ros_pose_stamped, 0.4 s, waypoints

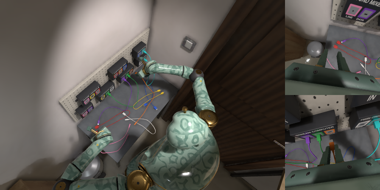R 616 -233 1033, 49 11 -87, 22 -98 0, 15. L 426 257 992, 49 8 -87, 17 -99 1, 30. Base. Camera 103 288 2103, 29 -36 -89, -62 -77 11
right_pose: {position: {x: 0.6161, y: -0.2328, z: 1.0332}, orientation: {x: -0.961, y: -0.104, z: -0.256, w: 0.029}}
right_gripper: {position: 0.0147}
left_pose: {position: {x: 0.4257, y: 0.2569, z: 0.9916}, orientation: {x: -0.963, y: -0.083, z: -0.254, w: 0.019}}
left_gripper: {position: 0.0299}
base: {forward: 0.0000, left: 0.0000, turn_left: 0.000}

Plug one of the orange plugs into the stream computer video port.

right_pose: {position: {x: 0.6236, y: -0.2294, z: 1.0355}, orientation: {x: -0.959, y: -0.104, z: -0.261, w: 0.029}}
right_gripper: {position: 0.0000}
left_pose: {position: {x: 0.4254, y: 0.2566, z: 0.9917}, orientation: {x: -0.963, y: -0.083, z: -0.254, w: 0.019}}
base: {forward: 0.0001, left: 0.0000, turn_left: 0.000}
